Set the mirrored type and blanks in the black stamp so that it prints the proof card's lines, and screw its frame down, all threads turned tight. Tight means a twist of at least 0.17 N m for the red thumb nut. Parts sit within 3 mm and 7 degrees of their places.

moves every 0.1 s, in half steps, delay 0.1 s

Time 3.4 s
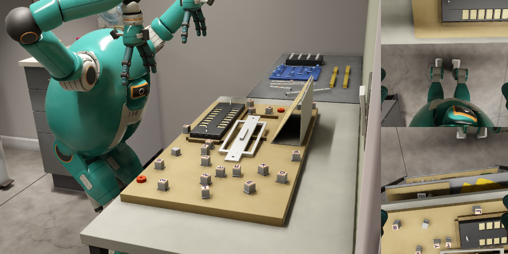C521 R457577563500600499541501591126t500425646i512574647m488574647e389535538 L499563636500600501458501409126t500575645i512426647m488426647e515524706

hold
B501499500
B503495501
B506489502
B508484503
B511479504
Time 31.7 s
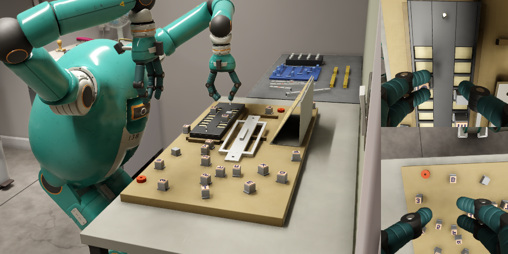C521 R471577505500600499534501594027t500477645i512522647m488522647e405535475 L525609603501600501592500460031t500525645i512477646m488477646e524543676

L623498525500516500500e505518508
L625508524500516500500
L615526523499516498500
L598540520499514498500
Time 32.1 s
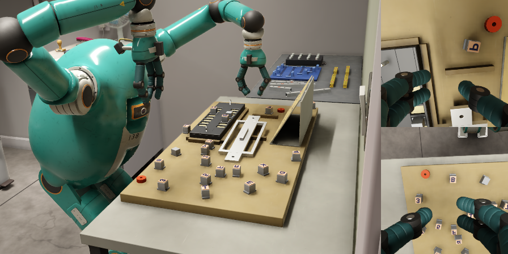C521 R471577505500600499534501594027t500477645i512522647m488522647e405535475 L551609609499600500586501450031t500525645i512477646m488477646e525547679

L563546512499510498500
L528544503501506497500
L507528500501504497500
hold
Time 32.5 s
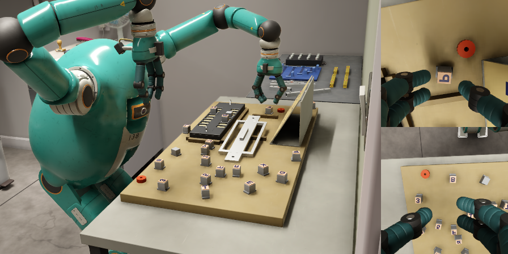C521 R471577505500600499534501594027t500477645i512522647m488522647e405535475 L563619611500600500583500444031t500525645i512477646m488477646e528552677

L498500501500500500500
hold
L499502498t500496500i500504500m500504500
L499516498t500495500m500505500
L497530499t500495500i500504500
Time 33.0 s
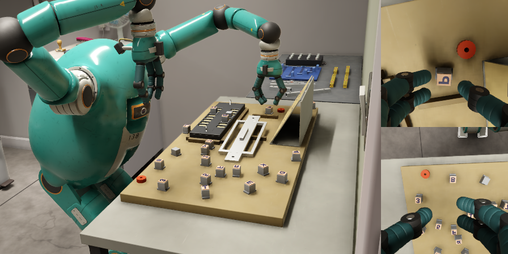C521 R471577505500600499534501594027t500477645i512522647m488522647e405535475 L563619611500600500583500444028t500523645i512478646m488478646e529553677

L498530501t500495500i500504500m500505500
L500522500t500498500i500501500m500501500
L500514500t500496498i500503499m500503499
L500508500t500496498i500503499m500503499
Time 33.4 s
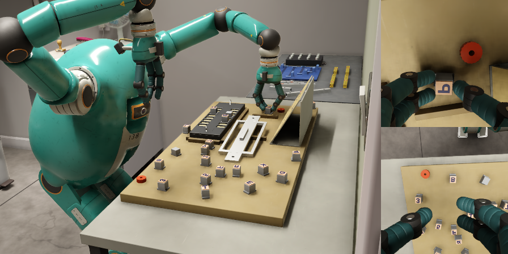C521 R471577505500600499534501594027t500477645i512522647m488522647e405535475 L562625611500600500583500444018t500518645i512482646m488482646e529555677

Lt500496499
hold
hold
L500484500500498500500e496486498
L495464496
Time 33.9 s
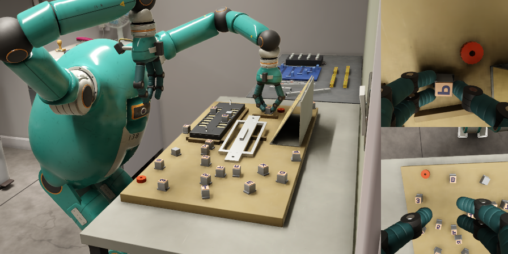C521 R471577505500600499534501594027t500477645i512522647m488522647e405535475 L562625611500600500583500444016t500516645i512483646m488483646e529555677

L475446483500494500500
L449442466500490500500
L425456451500488500500
L410474439500486500500
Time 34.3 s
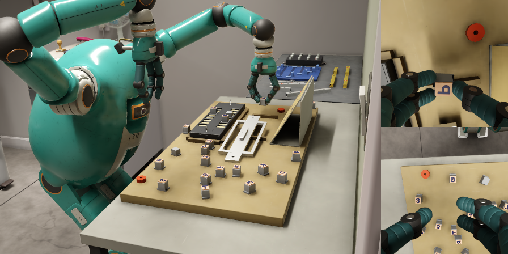C521 R471577505500600499534501594027t500477645i512522647m488522647e405535475 L555615606500600500586500449016t500516645i512483646m488483646e528550676

L403488434498486501500
L402496433497486499500e501472454
L408500438498486501500
L416500444498488501500
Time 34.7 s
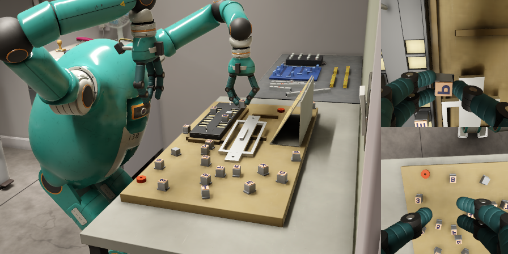C521 R471577505500600499534501594027t500477645i512522647m488522647e405535475 L533612591501600499591499459016t500516645i512483646m488483646e529544665

L440504458498490501500
L465508475
L484506489
hold
